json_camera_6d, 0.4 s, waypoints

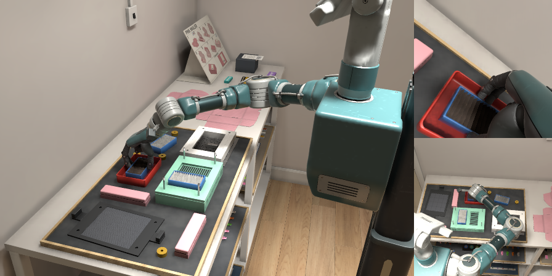R -218 86 1291, -2 88 47, -96 -15 24, 49, tips 15 15 124, 24 79 125, 7 79 125, -10 43 56, -22 42 51. Base. Camera 743, 2 -88 -48
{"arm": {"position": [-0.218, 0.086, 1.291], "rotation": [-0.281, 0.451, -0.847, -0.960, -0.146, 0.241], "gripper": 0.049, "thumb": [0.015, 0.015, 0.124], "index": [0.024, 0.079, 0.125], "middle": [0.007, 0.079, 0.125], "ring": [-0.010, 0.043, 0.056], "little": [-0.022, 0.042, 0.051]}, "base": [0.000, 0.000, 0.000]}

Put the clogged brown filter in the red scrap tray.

{"arm": {"position": [-0.218, 0.089, 1.293], "rotation": [-0.281, 0.452, -0.847, -0.960, -0.148, 0.239], "gripper": 0.052, "thumb": [0.015, 0.013, 0.124], "index": [0.024, 0.080, 0.125], "middle": [0.007, 0.080, 0.125], "ring": [-0.010, 0.043, 0.056], "little": [-0.022, 0.042, 0.051]}, "base": [0.000, 0.000, 0.000]}
